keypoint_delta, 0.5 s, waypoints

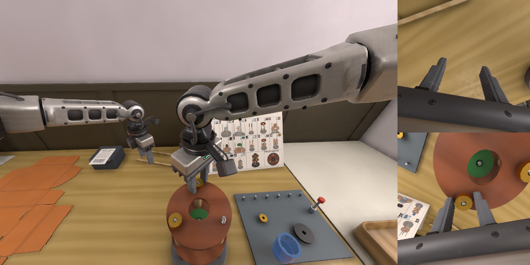R -1 295 218, 0 100 1, -68 1 -73, 34. L -219 389 409, 0 100 0, 74 0 -67, 58. Base. Camera 550, 0 54 84, 100 0 0

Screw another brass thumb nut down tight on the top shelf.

R500501500445499512553499488 L500500500
